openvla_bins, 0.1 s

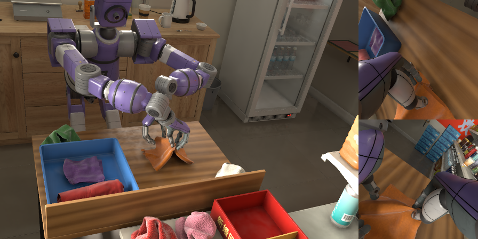R -14 95 1459, -14 84 53, 92 -9 39, 0, tips 13 35 125, 19 50 125, 5 49 125, -13 47 121. L -88 75 1528, 32 89 32, 90 -39 18, 35, tips 15 -22 125, 21 -72 125, 4 -72 125, -13 -72 121. Base. Camera 927, 16 -84 -52

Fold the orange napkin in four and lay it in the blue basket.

128 128 128 128 128 128 0 128 128 128 128 128 128 128 128 128 128 128 128 130 132 130 128 128 128 91 128 128 128 128 128 128 128 128 128 128 128 128 128 128 128
